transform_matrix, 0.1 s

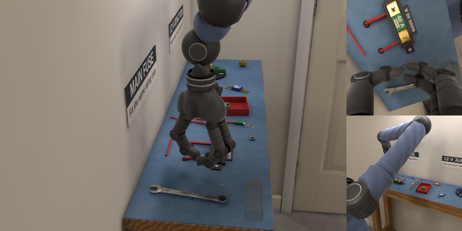R 729 104 41, 0 1 -100, -90 43 0, 4, tips 0 -16 158, 15 12 161, -15 8 159. Camera 617 903 550, 19 -88 -44, -98 -19 -3
matrix: -0.427 -0.904 0.002 0.729 -0.904 0.427 0.005 0.104 -0.006 0.000 -1.000 0.041; gripper: 0.004; thumb: 0.000 -0.016 0.158; index: 0.015 0.012 0.161; middle: -0.015 0.008 0.159

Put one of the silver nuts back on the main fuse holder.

matrix: -0.450 -0.893 -0.008 0.716 -0.893 0.450 0.006 0.071 -0.002 0.010 -1.000 0.054; gripper: 0.000; thumb: 0.000 -0.014 0.157; index: 0.015 0.008 0.159; middle: -0.015 0.009 0.159
